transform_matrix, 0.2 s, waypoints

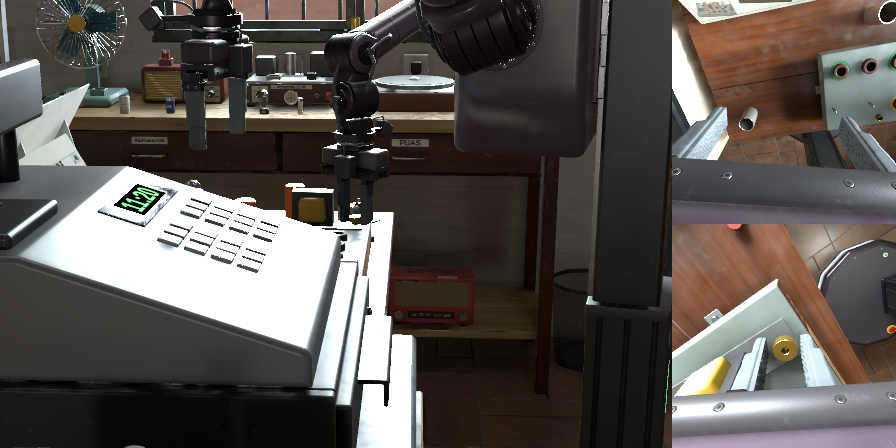R 376 -248 80, -1 0 -100, -97 25 1, 31. L 408 250 313, 0 0 -100, -2 -100 0, 110. Base. Camera -175 1540 561, 30 -92 -26, -95 -31 0
right matrix: -0.247 -0.969 -0.006 0.376 -0.969 0.247 0.002 -0.248 0.000 0.006 -1.000 0.080; gripper: 0.031
left matrix: 1.000 -0.018 -0.001 0.408 -0.018 -1.000 0.002 0.250 -0.001 -0.002 -1.000 0.313; gripper: 0.110
base: 0.000 0.000 0.000

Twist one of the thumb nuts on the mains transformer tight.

right matrix: -0.249 -0.969 -0.006 0.376 -0.969 0.249 0.003 -0.248 -0.002 0.006 -1.000 0.081; gripper: 0.009
left matrix: 1.000 -0.018 0.000 0.409 -0.018 -1.000 0.003 0.250 0.000 -0.003 -1.000 0.313
